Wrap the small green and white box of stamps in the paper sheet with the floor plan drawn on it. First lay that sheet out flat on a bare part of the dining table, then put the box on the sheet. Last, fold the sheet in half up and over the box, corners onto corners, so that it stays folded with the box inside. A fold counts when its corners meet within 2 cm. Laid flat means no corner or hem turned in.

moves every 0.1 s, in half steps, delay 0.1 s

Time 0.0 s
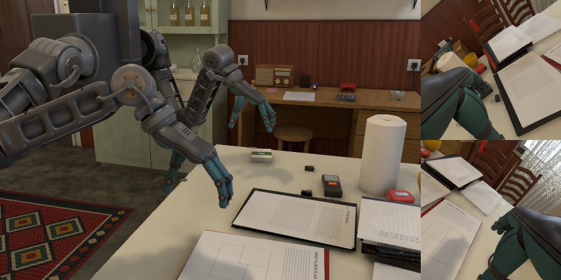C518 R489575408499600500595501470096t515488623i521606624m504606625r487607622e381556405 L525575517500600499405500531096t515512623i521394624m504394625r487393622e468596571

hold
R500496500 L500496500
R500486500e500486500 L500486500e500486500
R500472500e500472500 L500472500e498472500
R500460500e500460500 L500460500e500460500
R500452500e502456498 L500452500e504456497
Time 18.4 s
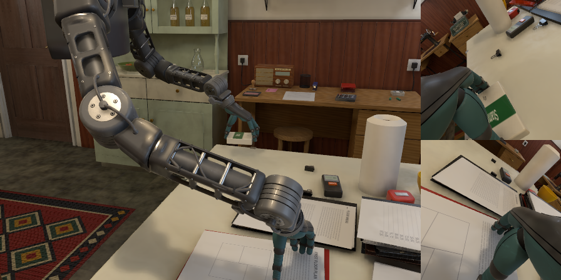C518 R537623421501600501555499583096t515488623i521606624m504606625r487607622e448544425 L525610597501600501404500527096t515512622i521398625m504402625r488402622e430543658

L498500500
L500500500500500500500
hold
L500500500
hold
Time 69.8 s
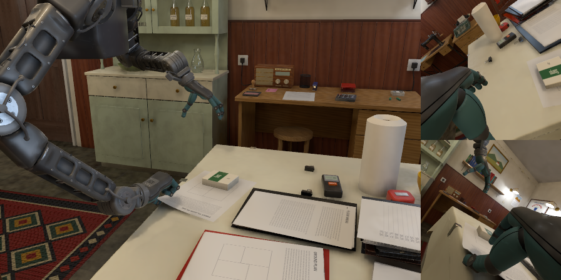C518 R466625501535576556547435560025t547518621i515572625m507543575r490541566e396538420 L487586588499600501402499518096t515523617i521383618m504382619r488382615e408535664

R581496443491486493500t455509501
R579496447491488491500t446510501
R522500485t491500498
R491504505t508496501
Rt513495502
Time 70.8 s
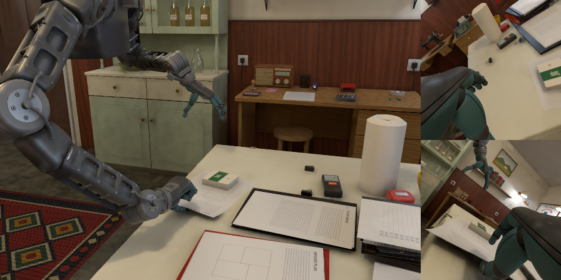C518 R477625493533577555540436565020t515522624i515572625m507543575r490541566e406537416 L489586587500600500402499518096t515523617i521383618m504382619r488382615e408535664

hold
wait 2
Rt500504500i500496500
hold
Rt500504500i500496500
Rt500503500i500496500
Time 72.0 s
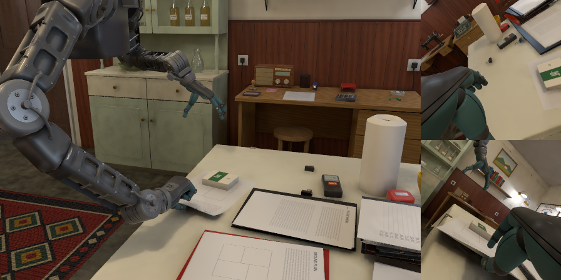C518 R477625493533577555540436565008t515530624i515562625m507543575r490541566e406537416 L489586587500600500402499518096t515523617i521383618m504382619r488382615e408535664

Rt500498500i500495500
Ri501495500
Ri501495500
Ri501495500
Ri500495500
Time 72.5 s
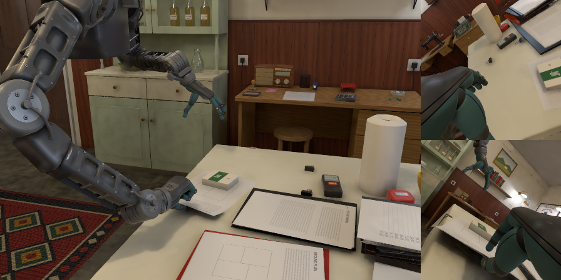C518 R477625493533577555540436565006t515529624i516555626m507543575r490541566e406537416 L489586587500600500402499518096t515523617i521383618m504382619r488382615e408535664

Ri500495499
Ri501494499
Rt500501500i500498499
Rt501506499i501496499m500500498r500500499
Rt500505501i500499500m499500500r500499500
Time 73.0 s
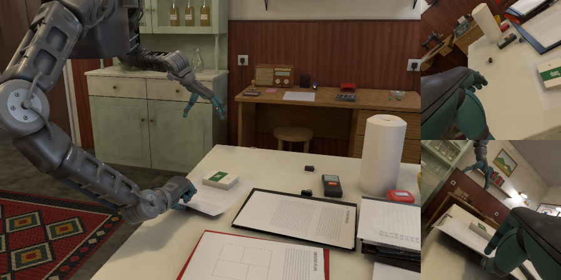C518 R477625493533577555540436565001t515530624i517549625m507543574r490541566e406537416 L489586587500600500402499518096t515523617i521383618m504382619r488382615e408535664

Rt500504501i500499500
Rt500504501i500499500m500500501r500500501
Rt500507500
Rt500508499
Rt500508499
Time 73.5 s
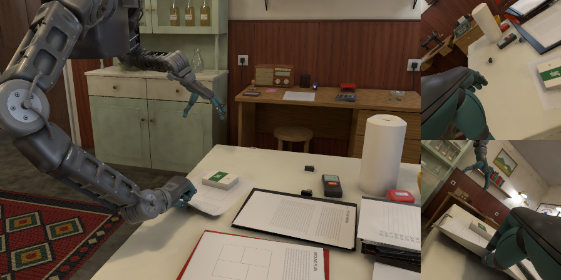C518 R477625493533577555540436565000t515536625i517551625m506543574r490540566e406537416 L489586587500600500402499518096t515523617i521383618m504382619r488382615e408535664

Rt500505499i500499500
Rt501509497i501494498m500500499r500500499
Rt501511497i502491497m500500497r500500497
hold
Rt501513497i501491497m500500497r500500497
Rm500500497r500500497
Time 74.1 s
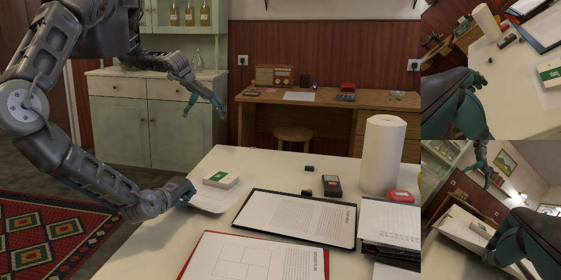C518 R477625493533577555540436565000t515537626i517551625m506543571r490540563e406537416 L489586587500600500402499518096t515523617i521383618m504382619r488382615e408535664

Rm500500497
Rt501512496m500500497r500500497
Rm500500497
Rm500500497r500501497
R502500498
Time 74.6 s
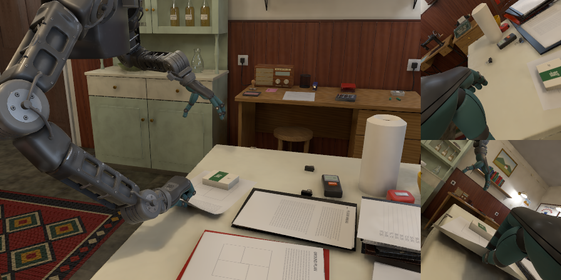C518 R477625493533577555540436565000t515537625i517551625m506543566r490541559e406537416 L489586587500600500402499518096t515523617i521383618m504382619r488382615e408535664

Rm500501498
Rr500501499
hold
hold
R505486507497502504500
R508470513495506507500
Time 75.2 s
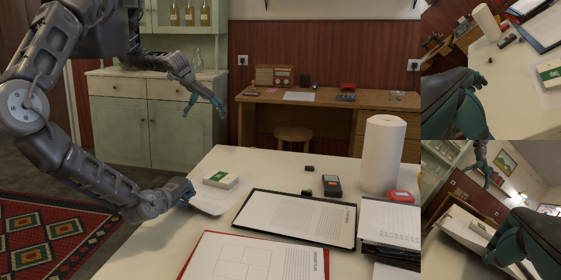C518 R478624493532577555541436566000t515537625i517551625m506544565r490542557e406537415 L488586587499600500402499518096t515523617i521383618m504382619r488382615e408535664

R515452520492510513500
R518440527491512517500
R523438534487512518500
R527444538481510517500
R530448545475508518500
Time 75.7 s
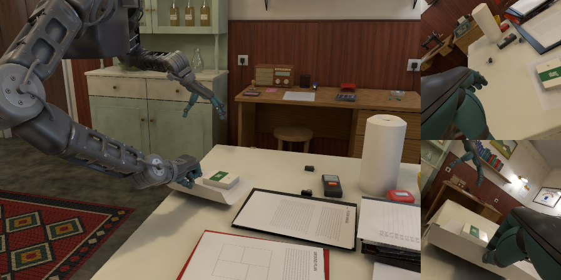C518 R482610501525587543555451567000t515537625i517551625m506544565r490542557e410529409 L488586587500600500402499518096t515523617i521383618m504382619r488382615e408535664

R531452547473508520500
R533458547471510520500e590500495
R533466549468510522500e581522514
R529474551468506522500
R529482551469502520500
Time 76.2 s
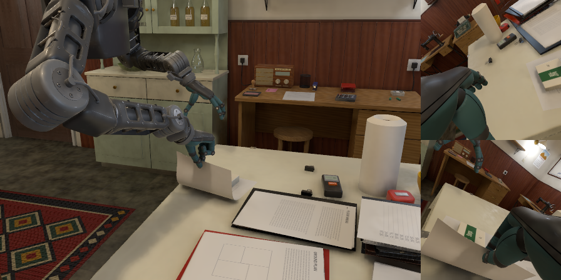C518 R490600513509598516567482572000t515537625i517551626m506544565r490542557e431531409 L489586587500600500402500518096t515523617i521383618m504382619r488382615e408535664

R529490549467500519500
R531494551467500519500
R533498551467500519500
R531504549467500519500
R531514551467500519500
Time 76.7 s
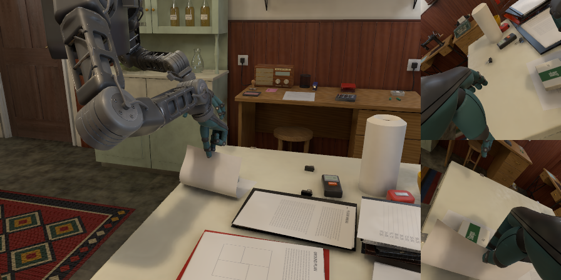C518 R497599525491599486567516573000t515538625i517552626m506544565r490542557e451546430 L489586587500600500402499518096t515523617i521383618m504382619r488382615e408535664

R530524553467500519500
R530532553467500519500
R531538549467500519500
R527542547471500516500
R526544544476500513500
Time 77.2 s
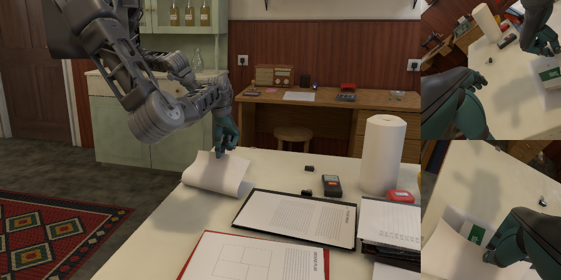C518 R504607538475587458561548563000t515538625i516552626m506544565r490542557e468551459 L489586587500600500402500518096t515523617i521383618m504382619r488382615e408535664

R523548538480500511500
R521548534484500510500
R517542525487500506500
R511536518491500503500
R508526511496500501500
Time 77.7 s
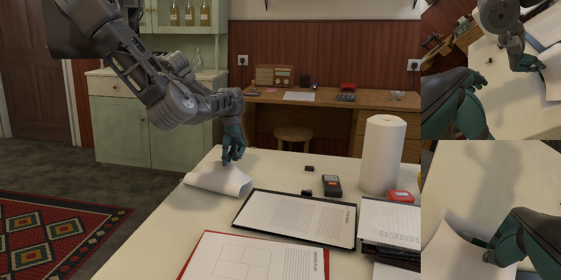C518 R509618546468578446556562555000t515538625i516552626m506544565r490542557e472550478 L489586587500600500402499518096t515523617i521383618m504382619r488382615e408535664

R505518509498500502500
R503510505498500502500
hold
hold
hold
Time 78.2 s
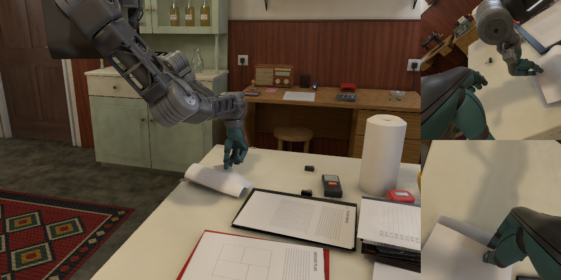C518 R510621547467576444555563554000t515538625i516553626m506544565r490542557e473550482 L489586587500600500402499518096t515523617i521383618m504382619r488382615e408535664

R501502504500502498500
R503504509499506496500
R506502513497508493500
R508502515497510493500
R510502514497508493500
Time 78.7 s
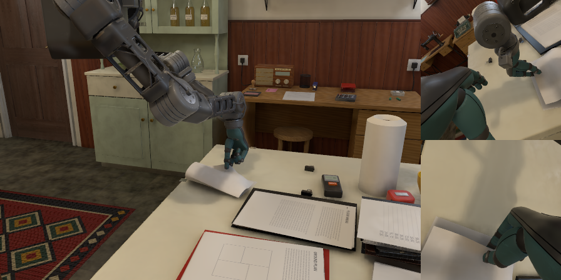C518 R511621549467576444561562549000t515538625i516552626m506544565r490542557e473549485 L489586587499600500402499518096t515523617i521383618m504382619r488382615e408535664

R506502511499506496500
hold
R502500502
hold
hold
hold
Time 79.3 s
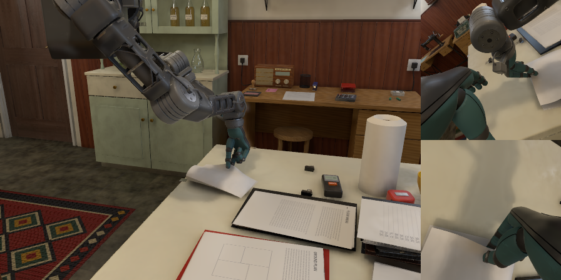C518 R512621551467576445563562547000t515538625i516552626m506544565r490542557e473549487 L489586587500600500402499518096t515523617i521383618m504382619r488382615e408535664

hold
Lt500499500i499502501m500508502r500501501
Lt500496502i497505503m500534500r499518503
Lt500492505i495509505m501563479r500558493
Lt501490506i495509505m502561459r502572463
Lt500492504m501535463r503551452
Lm501511477r502519461
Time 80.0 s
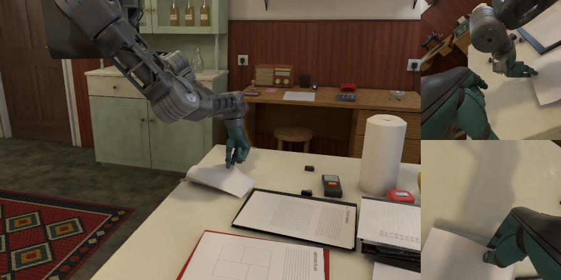C518 R512621551467576445563562547000t515538625i516552626m506544565r490542557e473549487 L489586587500600500402499518078t515515622i516392623m505451590r489452594e408535664

Lm501503491
Lm500501495r501501494
hold
Lm500500499r500500499
hold
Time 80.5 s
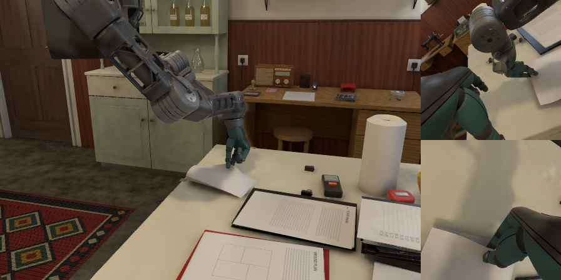C518 R512621551467576445563562547000t515538625i516552626m506544565r490542557e473549487 L489586587500600500402499518072t515512623i515394623m506456575r490460566e408535664

hold
L488510488500506500500t500495501i500510502
L472522473500516500500t500489501i500519502
L454536457500526500500t500487501
L444544445500534498500t500488500i500513500
L445544437500536498500t500488500i500505500
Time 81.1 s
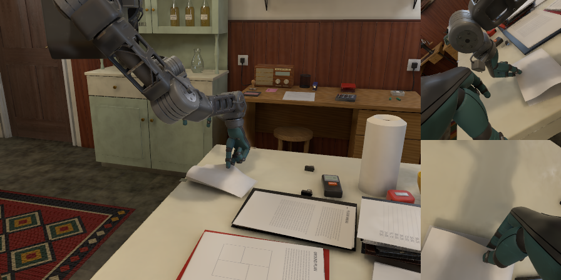C518 R512621551467576445563562547000t515538625i516552626m506544565r490542557e473549487 L480593578500600501406500535048t515498625i515413625m506456575r490460566e406536663

L451542434502534498500t500490500i500505500
L472532431513522494500t500496500i501505500m500500499r500500499
L491524428524508485500t500497500i500502500r500499500
L504518422531502482500t500497500i500504500e496584392
L510516423533500483500t500491499i500509499m500500498r500500498e507576388
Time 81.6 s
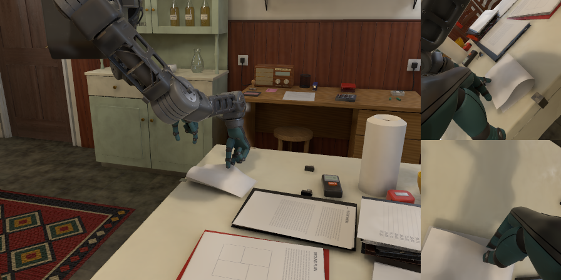C518 R512622551467576445563562547000t515538625i516552626m506544565r490542557e473549487 L474601560509598516413500550035t515488624i515420625m506456574r490459566e403552645

L516514423533500481500t500499500i500502500m500500501r500501500e513564387
L517514424531500482500i500496500m500500501e519552390
L533514428524500485500r500500501
L554516435518500491500
L577518447509500495500
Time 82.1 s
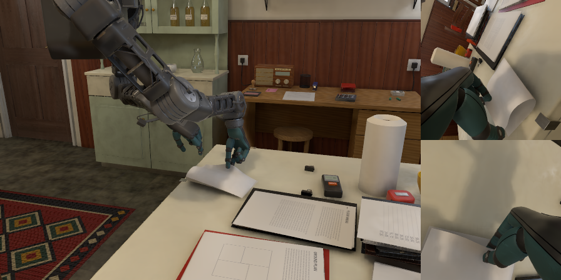C518 R512621551467576445563562547000t515538625i516552626m506544565r490542557e473549487 L483604542522589540413499550034t515487625i515419625m506456574r490460566e410565617

L590518455
L588524467
R500500500 L572532478
L543542494
L521544507
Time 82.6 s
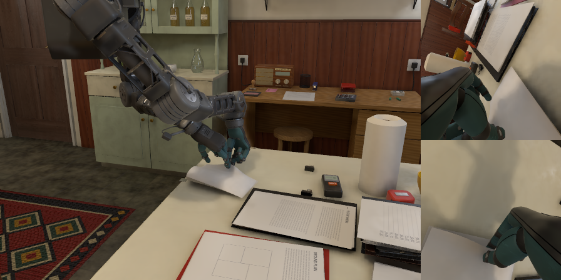C518 R512621551467576445563561547000t515538625i516552626m506544565r490542557e473549487 L503612534523588541413499550035t515487625i515419625m506456574r490460566e423567605

L508538511
L505526509e507498509
L501514504e507498507
hold
hold
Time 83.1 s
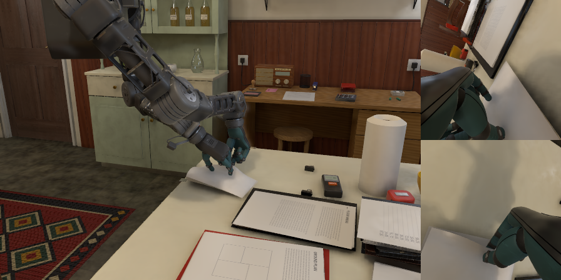C518 R512621551467576445563561547000t515538625i516552626m506544565r490542557e473549487 L504618535523588541413500550035t515487625i515419625m506456574r490460566e424567606

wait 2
L500504502
L500508500
L500508500
L500508500
L500508500
